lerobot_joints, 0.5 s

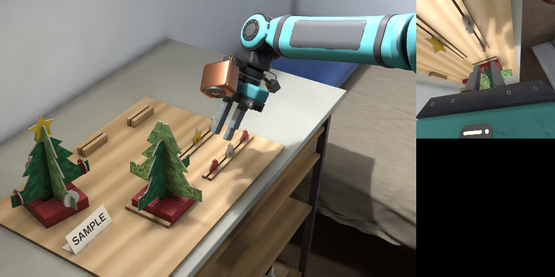R joints 24 -5 114 34 77 -106, 582 -97 112, 17 51 -84, -95 30 -1, 24. Camera 134 877 842, 36 -73 -57, -89 -45 1
{"j1.pos": 23.7, "j2.pos": -5.2, "j3.pos": 114.1, "j4.pos": 33.7, "j5.pos": 76.9, "j6.pos": -105.9, "grip.pos": 22}

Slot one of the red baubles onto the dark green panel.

{"j1.pos": 24.4, "j2.pos": -0.6, "j3.pos": 113.8, "j4.pos": 30.9, "j5.pos": 80.1, "j6.pos": -118.4, "grip.pos": 22}
